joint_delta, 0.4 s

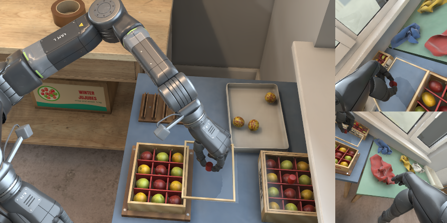R joints 127 29 -65 127 -95 115 -82, 429 -76 187, 0 0 -100, 100 -9 0, 96, tips 15 -12 123, 21 106 124, 4 106 125, -13 107 122, -28 104 102. L joints -41 133 64 90 89 -54 35, 671 247 100, 0 0 -100, -99 17 0, 5, tips 15 -32 124, 16 -61 125, 6 -44 66, -9 -40 58, -21 -41 53. Torso joints 86. Camera 801 -382 1034, -24 61 -76, 93 36 0

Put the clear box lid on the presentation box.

R498501499500498499499500 L565429495708438452638495t501492498i501507498m500499497r499498498l500499499
